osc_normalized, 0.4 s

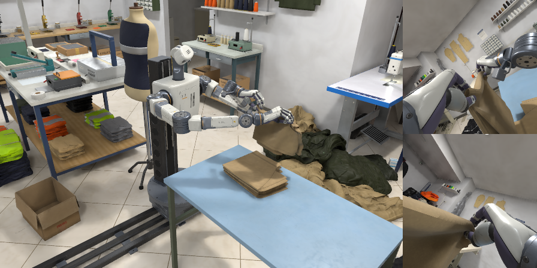R 823 -20 1043, 69 54 -48, 38 30 88, 4, tips 14 37 124, 19 56 126, 5 56 127, -13 50 123, -28 50 109. L 626 20 1044, 71 -3 -70, -70 4 -71, 3, tips 17 -39 123, 16 -59 126, 3 -56 126, -13 -49 122, -28 -51 109. Base. Camera 1409 -1430 1725, -56 69 -46, 77 63 0

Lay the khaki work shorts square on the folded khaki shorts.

[0.027, 0.056, -0.174, -0.002, -0.001, -0.025, 1.00, 0.000, 0.000, 0.000, 0.000, 0.000, 0.000, 0.000, 0.000, 0.000, 0.000, 0.000, 0.000, 0.000, 0.000, 0.000, 0.033, 0.076, -0.172, 0.000, -0.002, -0.026, 1.00, 0.000, 0.000, 0.000, 0.000, 0.000, 0.000, 0.000, 0.000, 0.000, 0.000, 0.000, 0.000, 0.000, 0.000, 0.000, 0.000, 0.000, 0.000]
